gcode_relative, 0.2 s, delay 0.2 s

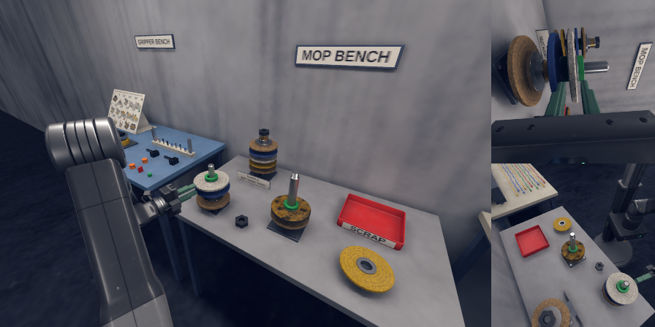R 558 -265 139, 16 -99 0, 1 0 100, 22. Camera -94 -53 633, 71 -51 -50, -58 -81 0

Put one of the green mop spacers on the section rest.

G91 G1 X-28.2 Y-25.3 Z1.2 A4.0 B10.3 C-0.7 S76.0
